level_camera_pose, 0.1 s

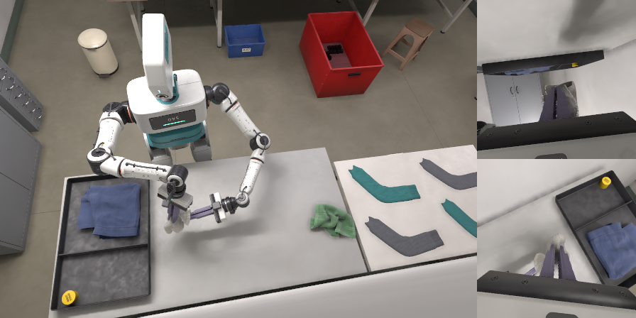R -195 1173 312, -16 93 -34, -89 1 46, 9. L -142 1289 349, -94 19 -28, 28 0 -96, 4. Base. Camera 1429, 6 89 45, 100 -7 0
R451793328484593466411501546009 L464822337406519472528500404004 B500500500

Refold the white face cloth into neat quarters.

R451794328487593465409503541005 L468820338407525474527500404002
